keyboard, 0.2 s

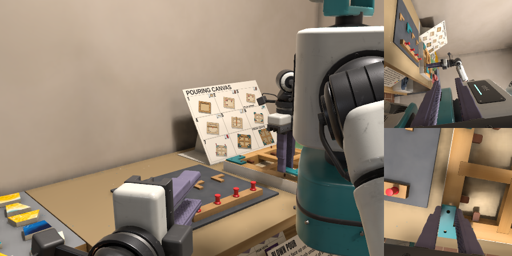R 273 386 1124, 0 100 0, 74 0 68, 27. L -7 207 505, 32 0 95, -1 -100 0, 30. Base. Camera 458, 0 23 97, 100 2 0

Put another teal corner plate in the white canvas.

R> d4 f6 e1 x27
